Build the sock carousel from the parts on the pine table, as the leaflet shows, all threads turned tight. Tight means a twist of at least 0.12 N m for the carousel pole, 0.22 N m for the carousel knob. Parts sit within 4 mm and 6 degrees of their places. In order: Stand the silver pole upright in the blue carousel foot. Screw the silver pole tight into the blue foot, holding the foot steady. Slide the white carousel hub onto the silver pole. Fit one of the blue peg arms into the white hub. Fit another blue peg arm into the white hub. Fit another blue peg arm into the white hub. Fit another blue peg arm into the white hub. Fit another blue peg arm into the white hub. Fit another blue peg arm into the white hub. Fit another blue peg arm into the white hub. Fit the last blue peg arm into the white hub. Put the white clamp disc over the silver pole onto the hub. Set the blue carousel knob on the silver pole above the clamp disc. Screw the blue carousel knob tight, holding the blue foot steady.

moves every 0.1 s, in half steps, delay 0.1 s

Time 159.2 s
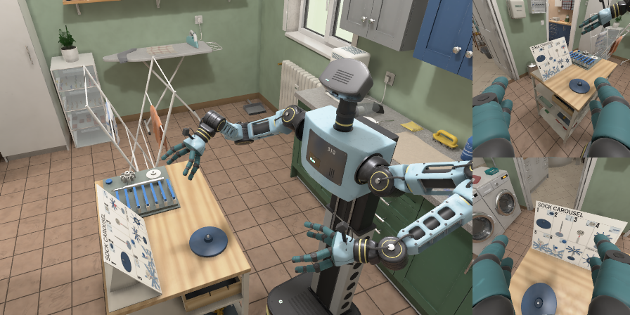C535 R445687500440553440429500571112t519434631i519566631m481566631r481434631e507704586 L547685406412531536538500593112t519566631i519434631m481434631r481566631e656632414

B493441532
B493437534
B492434536
B492431537
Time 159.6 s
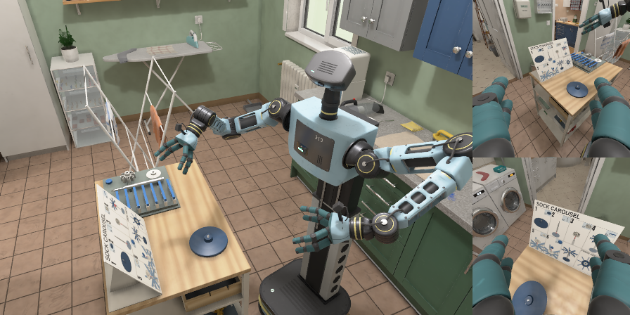C535 R437687507446553435423500564112t519434631i519566631m481566631r481434631e491704598 L547685423409531527529500596112t519566631i519434631m481434631r481566631e656633440

B492430538
B492429538
B492431538
B492432537
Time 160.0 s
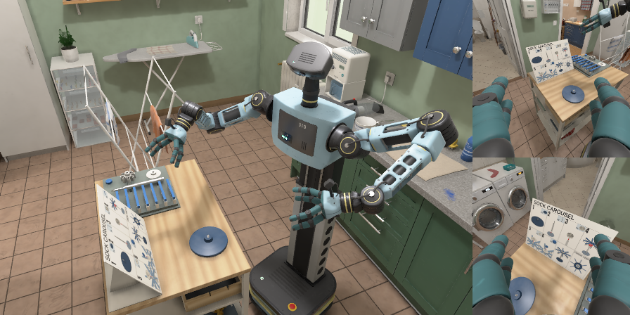C535 R427687516453553429417500555112t519434631i519566631m481566631r481434631e472704612 L546685445406531517518500598112t519566631i519434631m481434631r481566631e652633473

B492436535
B493439533
B493444530
B494450527
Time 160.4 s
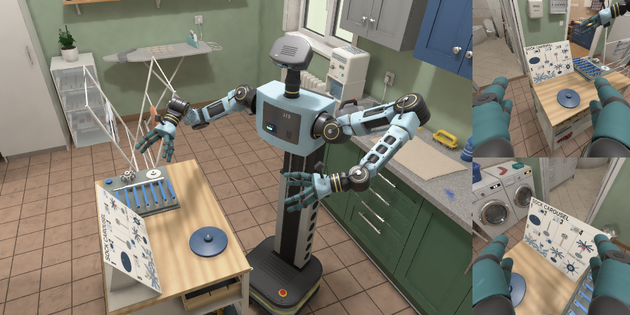C535 R417687523461553425412500547112t519434631i519566631m481566631r481434631e452704623 L543685464405531508508500600112t519566631i519434631m481434631r481566631e646633502

B494457524
B496464520
B496472515
B497481510
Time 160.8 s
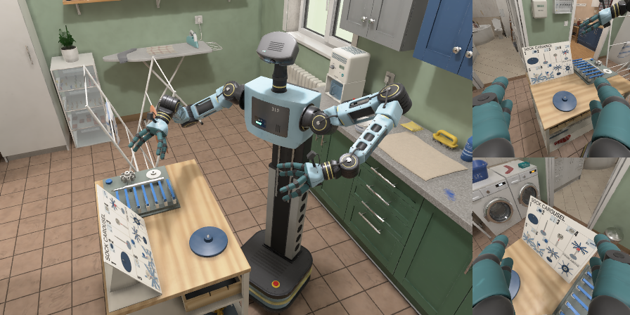C535 R411687527466553423409500541112t519434631i519566631m481566631r481434631e438704629 L539685476405531502502500600112t519566631i519434631m481434631r481566631e639633523

B498489506
hold
hold
hold
